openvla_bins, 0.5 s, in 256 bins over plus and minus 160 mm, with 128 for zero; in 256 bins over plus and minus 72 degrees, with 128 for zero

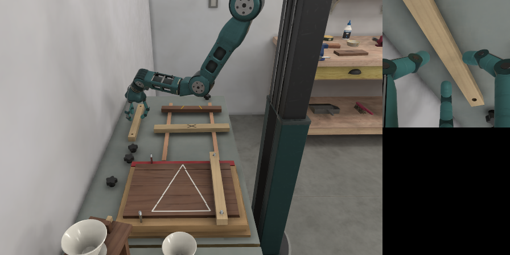R -277 -60 1418, -14 82 55, 52 54 -67, 54, tips 0 -36 153, 30 18 152, -30 17 152. Base. Camera 739, -1 -86 -52

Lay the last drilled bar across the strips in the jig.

124 130 144 125 134 120 93 128 128 128 128 128 128 128 128 128 128 128 128
